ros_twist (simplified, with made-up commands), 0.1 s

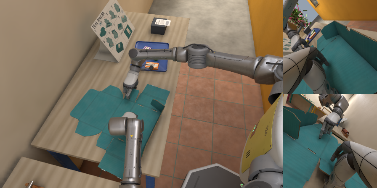R 737 -140 18, -2 22 -98, -10 97 22, 28, tips 15 20 122, 17 82 123, 7 47 80, -11 43 71. L 622 44 17, 12 1 -99, -15 99 -1, 51, tips 11 -5 133, 13 -96 135, 7 -47 79, -11 -43 70. Base. Camera 283 445 957, 34 -52 -78, -86 -52 -3

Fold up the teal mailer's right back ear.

right_twist: {linear: {x: -0.005, y: 0.060, z: 0.087}, angular: {x: -0.26, y: -0.03, z: -0.03}}
right_gripper: {position: 0.028}
right_thumb: {thumb_x: 0.000, thumb_y: 0.000, thumb_z: 0.000}
right_index: {index_x: 0.000, index_y: 0.000, index_z: 0.000}
right_middle: {middle_x: 0.000, middle_y: 0.000, middle_z: 0.000}
right_ring: {ring_x: 0.000, ring_y: 0.000, ring_z: 0.000}
left_twist: {linear: {x: 0.000, y: 0.000, z: 0.000}, angular: {x: 0.00, y: 0.00, z: 0.00}}
left_gripper: {position: 0.048}
left_thumb: {thumb_x: 0.000, thumb_y: 0.000, thumb_z: 0.000}
left_index: {index_x: 0.000, index_y: 0.000, index_z: 0.000}
left_middle: {middle_x: 0.000, middle_y: 0.000, middle_z: 0.000}
left_ring: {ring_x: 0.000, ring_y: 0.000, ring_z: 0.000}
cmd_vel: {linear: {x: 0.000, y: 0.000}, angular: {z: 0.00}}
